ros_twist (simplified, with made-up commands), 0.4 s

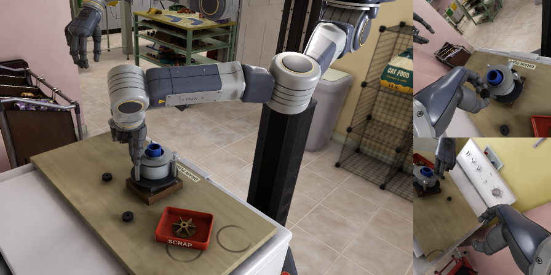R 484 -326 272, 0 0 -100, 88 47 0, 46, tips 15 17 124, 23 77 125, 6 77 125, -10 40 66, -22 39 59. L 555 2 143, 0 0 -100, 51 86 0, 20, tips 14 -29 125, 24 -64 126, 6 -64 126, -10 -43 56, -22 -42 51. Base. Camera 913 550 567, -64 -59 -49, -71 70 7

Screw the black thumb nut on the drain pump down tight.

right_twist: {linear: {x: 0.000, y: 0.002, z: 0.001}, angular: {x: 0.00, y: 0.00, z: 0.00}}
right_gripper: {position: 0.046}
right_thumb: {thumb_x: 0.000, thumb_y: 0.000, thumb_z: 0.000}
right_index: {index_x: 0.000, index_y: 0.000, index_z: 0.000}
right_middle: {middle_x: 0.000, middle_y: 0.000, middle_z: 0.000}
right_ring: {ring_x: 0.000, ring_y: 0.000, ring_z: 0.000}
right_little: {little_x: 0.000, little_y: 0.000, little_z: 0.000}
left_twist: {linear: {x: -0.003, y: 0.001, z: 0.009}, angular: {x: 0.00, y: 0.02, z: 1.72}}
left_gripper: {position: 0.029}
left_thumb: {thumb_x: 0.000, thumb_y: 0.011, thumb_z: 0.000}
left_index: {index_x: 0.001, index_y: -0.010, index_z: 0.001}
left_middle: {middle_x: 0.000, middle_y: -0.010, middle_z: 0.001}
left_ring: {ring_x: 0.000, ring_y: 0.000, ring_z: 0.000}
left_little: {little_x: 0.000, little_y: 0.000, little_z: 0.000}
cmd_vel: {linear: {x: 0.000, y: 0.000}, angular: {z: 0.000}}
